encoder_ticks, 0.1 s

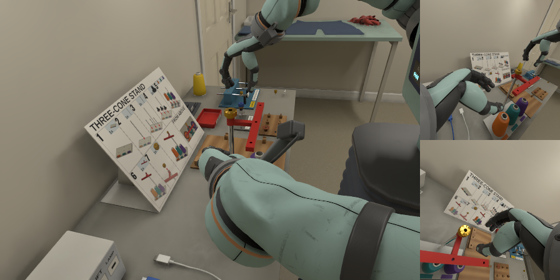R joints 119 23 -84 92 119 -116 153, 444 77 350, 0 1 -100, 93 -38 0, 40, tips 12 13 104, 20 66 105, 6 66 105. L joints 10 96 -13 111 164 -47 8, 403 288 309, -21 -79 -57, -97 25 0, 36, tips 13 -15 105, 20 -64 105, 5 -64 105. Torso joints 302. Base. Camera 325 627 587, 28 -78 -55, -95 -29 -7
3397,2304,1088,3095,3406,733,3793,40,12,13,104,20,66,105,6,66,105,2160,3141,1898,3316,3911,1509,2140,36,13,-15,105,20,-64,105,5,-64,105,302,0,0,2048

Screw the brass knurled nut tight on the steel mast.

3362,2429,1121,3262,3371,749,3746,41,12,13,104,20,66,105,6,66,105,2118,3128,1949,3298,3911,1475,2150,36,13,-15,105,20,-64,105,5,-64,105,301,0,0,2048
